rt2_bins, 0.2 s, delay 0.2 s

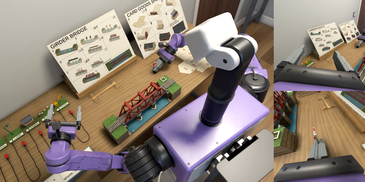R 574 -153 35, -2 81 -59, 100 3 0, 4. L 428 382 282, 90 -43 -9, -43 -83 -36, 94. Base. Camera -117 315 964, 53 -25 -81, -53 -84 -9

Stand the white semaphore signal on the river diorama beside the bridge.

0 111 132 149 128 128 132 255 128 128 128 128 128 128 0 128 128 128
